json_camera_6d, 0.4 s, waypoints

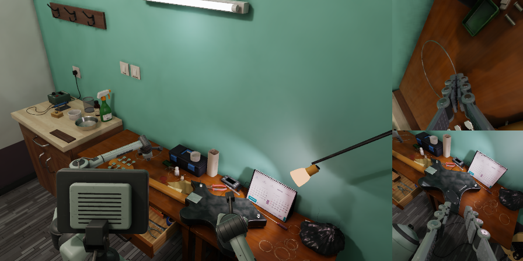R 119 303 915, 13 25 96, 98 14 -16, 30. L -287 166 1661, -8 43 90, 31 87 -38, 0. Camera 1788, 3 -86 -52
{"right": {"position": [0.119, 0.303, 0.915], "rotation": [0.172, -0.958, 0.228, 0.977, 0.136, -0.164], "gripper": 0.030}, "left": {"position": [-0.287, 0.166, 1.661], "rotation": [0.948, -0.250, 0.197, 0.309, 0.870, -0.385], "gripper": 0.000}}

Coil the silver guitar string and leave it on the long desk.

{"right": {"position": [0.119, 0.303, 0.915], "rotation": [0.172, -0.958, 0.228, 0.977, 0.136, -0.164], "gripper": 0.030}, "left": {"position": [-0.287, 0.170, 1.661], "rotation": [0.948, -0.250, 0.199, 0.310, 0.866, -0.391], "gripper": 0.000}}
